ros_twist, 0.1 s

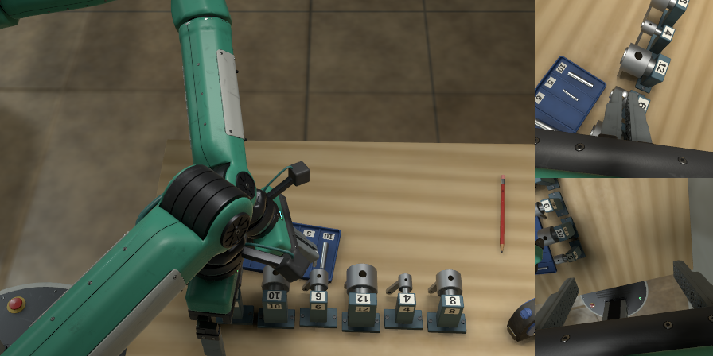R 607 -195 321, 0 0 -100, 0 -100 0, 110. L 685 12 148, 55 14 -83, 32 -95 5, 6. Camera 761 -628 1137, -13 61 -78, 99 14 -5

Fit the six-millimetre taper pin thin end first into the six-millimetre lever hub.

right_twist: {linear: {x: 0.001, y: -0.004, z: -0.001}, angular: {x: 0.00, y: 0.00, z: 0.00}}
right_gripper: {position: 0.110}
left_twist: {linear: {x: -0.004, y: -0.014, z: -0.067}, angular: {x: 0.17, y: -0.17, z: -0.13}}
left_gripper: {position: 0.000}
